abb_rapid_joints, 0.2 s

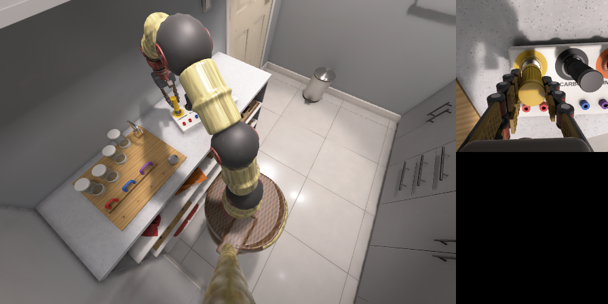R joints 22 18 25 78 0 59 -3, 617 -234 142, -1 0 -100, -32 -95 1, 30. Torso joints 174. Base. Camera 13 136 795, 25 -38 -89, -83 -55 0
MoveAbsJ [21.7,18.2,25.1,78.0,-0.4,58.8,-3.0], vmax, fine, tool0;
g_MoveTo 30.2;
Set_torso [173.7];
Set_base [0.0,0.0,0.0];

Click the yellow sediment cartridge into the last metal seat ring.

MoveAbsJ [21.6,18.1,25.6,78.5,-0.8,57.6,-2.7], vmax, fine, tool0;
g_MoveTo 22.0;
